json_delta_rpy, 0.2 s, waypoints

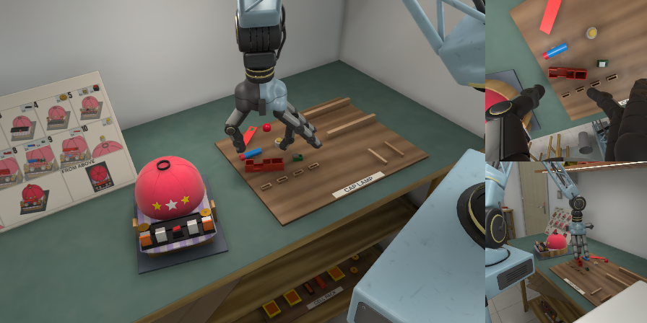R 574 -45 102, 0 0 -100, -70 -72 0, 79, tips 0 -52 176, 30 122 159, 0 50 178, -30 125 157. Camera 77 481 656, 56 -52 -64, -71 -70 -6

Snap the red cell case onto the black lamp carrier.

{"arm": {"position": {"x": 4.1, "y": -14.7, "z": -16.1}, "rotation": {"roll": 0.0, "pitch": -0.3, "yaw": -0.2}, "thumb": {"thumb_x": 0.0, "thumb_y": -0.2, "thumb_z": -0.1}, "index": {"index_x": 0.0, "index_y": 2.9, "index_z": -2.8}, "middle": {"middle_x": 0.0, "middle_y": 0.4, "middle_z": 0.0}, "ring": {"ring_x": 0.0, "ring_y": -0.4, "ring_z": 0.4}}}
